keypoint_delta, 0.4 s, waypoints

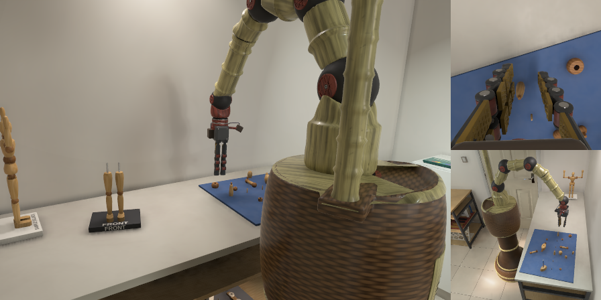R -17 397 1304, -1 100 -1, -27 1 96, 32. Base. Camera 1341, 1 24 97, 100 -3 0

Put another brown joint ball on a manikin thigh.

R565536557500500503500499503 B500500500
